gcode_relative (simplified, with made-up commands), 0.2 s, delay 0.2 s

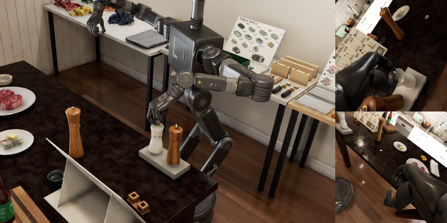R 371 -400 302, -16 20 -97, 76 64 0, 15, tips 17 26 107, 18 68 107, 6 44 74, -10 40 66, -21 39 60. L 356 375 200, -1 0 -100, -99 16 1, 17, tips 16 -30 124, 24 -63 125, 6 -62 125, -10 -40 59, -21 -40 53. Base. Camera 941 1566 1056, -40 -76 -52, -90 43 7

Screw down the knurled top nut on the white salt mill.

T1 G91 G1 X0.0 Y0.0 Z0.0 A0.0 B0.0 C0.0 S15.4
T2 G91 G1 X0.4 Y0.9 Z-0.2 A0.1 B0.2 C-19.2 S2.1
T2 M100 (ring) -1.0 -0.2 -1.3
